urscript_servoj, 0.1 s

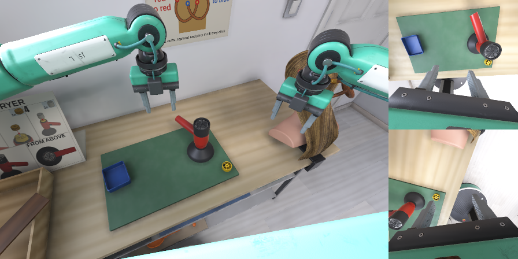R joints 85 72 -75 126 -85 99 -78, 447 -343 283, -1 0 -100, -75 -67 1, 78. L joints 94 22 -81 103 -84 99 -99, 526 24 320, -1 0 -100, 0 -100 0, 60. Torso joints 632. Base. Head -9 49. Camera 132 -14 669, 64 -10 -76, -15 -99 0
servoj([1.4848, 1.2527, -1.3173, 2.1905, -1.4889, 1.7339, -1.3598]) # right
rq_move(74) # right
servoj([1.6406, 0.3877, -1.4221, 1.7899, -1.4639, 1.7280, -1.7248]) # left
rq_move(116) # left
set_torso([0.632])
set_base([0.000, 0.000, 0.0000])
set_head([-0.1508, 0.8593])

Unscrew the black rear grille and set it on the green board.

servoj([1.5023, 1.1649, -1.3370, 2.1639, -1.4926, 1.7300, -0.8265]) # right
servoj([1.6450, 0.4592, -1.4482, 1.7458, -1.4823, 1.7152, -1.7829]) # left
set_torso([0.630])
set_base([0.000, 0.000, -0.0002])
